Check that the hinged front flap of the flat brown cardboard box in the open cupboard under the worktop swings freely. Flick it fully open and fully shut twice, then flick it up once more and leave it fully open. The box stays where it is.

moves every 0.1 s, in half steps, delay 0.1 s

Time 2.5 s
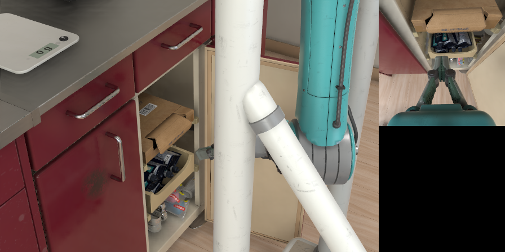C535 R506742560427550546554501584000

R505522547507500510500
R503512526505500505500
R501504511
hold
hold
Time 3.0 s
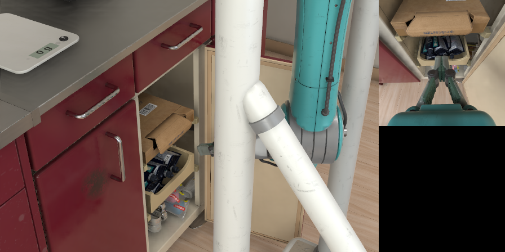C535 R507747569423542549554500584000

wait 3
R501496498
hold
R501498498
hold
hold
R471506513
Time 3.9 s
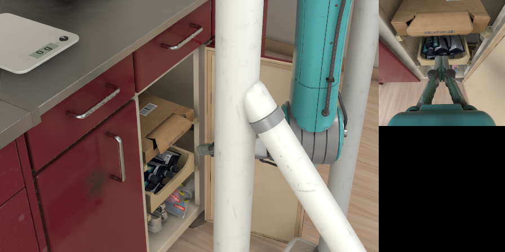C535 R507747569424543548554500584000

R442516527
R428516540
R430508542
R462476524
R498442501
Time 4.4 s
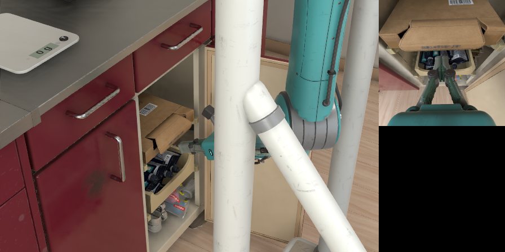C535 R493750577424542549554500584000

R501424498
R482420513
R462436524
R452456530
R446476535501500502500
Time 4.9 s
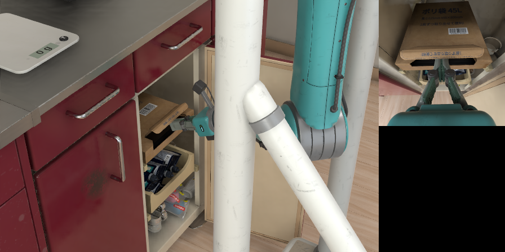C535 R488733580424543549554500584000

R446490536
R462498524
R488496507
R520486487
R539472474
